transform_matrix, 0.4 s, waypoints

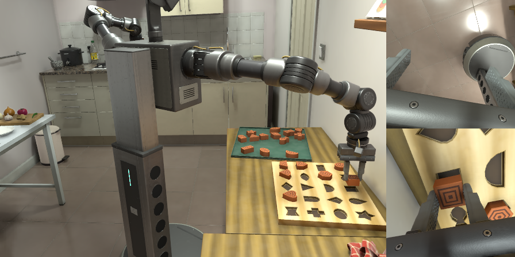R 205 -802 851, 0 0 -100, -51 86 0, 35. L 371 516 1097, 0 0 -100, 0 -100 0, 110. Base. Camera -939 -1059 1433, 71 62 -34, 65 -76 -5
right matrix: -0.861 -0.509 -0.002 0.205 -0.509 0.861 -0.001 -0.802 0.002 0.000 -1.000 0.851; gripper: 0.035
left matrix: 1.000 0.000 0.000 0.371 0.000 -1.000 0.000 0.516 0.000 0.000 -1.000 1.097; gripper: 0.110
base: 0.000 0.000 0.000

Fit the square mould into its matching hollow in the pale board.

right matrix: -0.861 -0.508 -0.002 0.205 -0.508 0.861 -0.001 -0.803 0.002 0.000 -1.000 0.840; gripper: 0.025
left matrix: 1.000 0.000 0.000 0.371 0.000 -1.000 0.000 0.517 0.000 0.000 -1.000 1.097
